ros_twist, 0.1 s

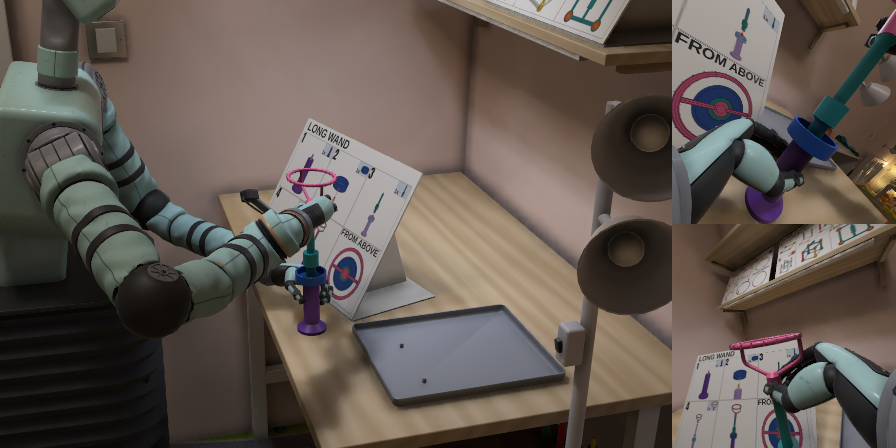R 454 -125 975, 6 91 -41, 95 8 31, 7, tips 22 32 103, 17 54 105, 3 49 105. L 456 -117 803, 0 -98 -17, -100 1 0, 22, tips 13 -21 104, 18 -55 105, 5 -56 105. Base. Camera 155 -1522 1555, 22 89 -39, 97 -24 0

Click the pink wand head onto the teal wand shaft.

right_twist: {linear: {x: 0.000, y: 0.001, z: 0.014}, angular: {x: 0.00, y: 0.19, z: 0.01}}
right_gripper: {position: 0.000}
right_thumb: {thumb_x: 0.000, thumb_y: 0.000, thumb_z: 0.000}
right_index: {index_x: 0.000, index_y: 0.000, index_z: 0.000}
right_middle: {middle_x: 0.000, middle_y: 0.000, middle_z: 0.000}
left_twist: {linear: {x: 0.004, y: 0.000, z: -0.003}, angular: {x: 0.00, y: 0.00, z: 0.00}}
left_gripper: {position: 0.007}
left_thumb: {thumb_x: 0.000, thumb_y: 0.000, thumb_z: 0.000}
left_index: {index_x: 0.000, index_y: 0.000, index_z: 0.000}
left_middle: {middle_x: 0.000, middle_y: 0.000, middle_z: 0.000}
cmd_vel: {linear: {x: 0.000, y: 0.000}, angular: {z: 0.00}}
